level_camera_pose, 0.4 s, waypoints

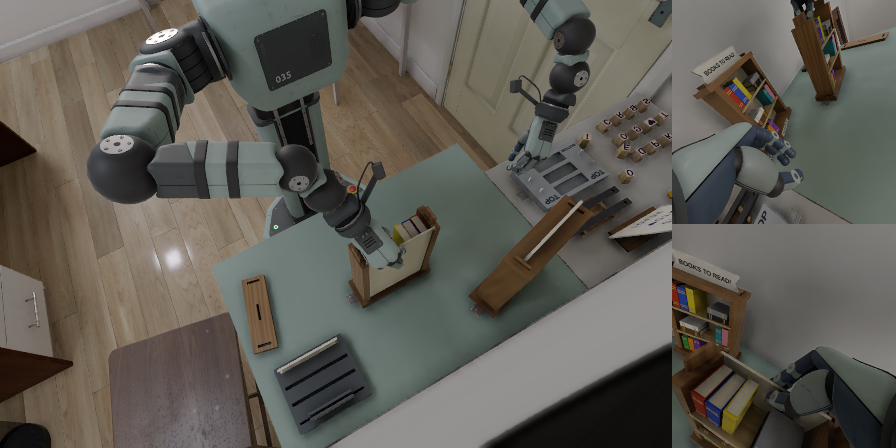R 56 664 279, 38 90 22, 45 3 -89, 2, tips 13 28 105, 21 42 105, 5 43 105, -8 36 47. L 343 749 527, -30 95 4, 13 0 99, 14, tips 13 -26 104, 20 -53 105, 5 -53 105, -8 -34 55. Base. Camera 891, -8 89 46, 100 9 0
R514666320538590522545503411002t500500500i500500500m500500500r500500500 L586687382470595504513500599014t500500500i500500500m500500500r500500500 B500500500

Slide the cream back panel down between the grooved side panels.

R514664320538590522545503411013t500494500i500512500m500508500r500500502 L586687382470595503513500599015
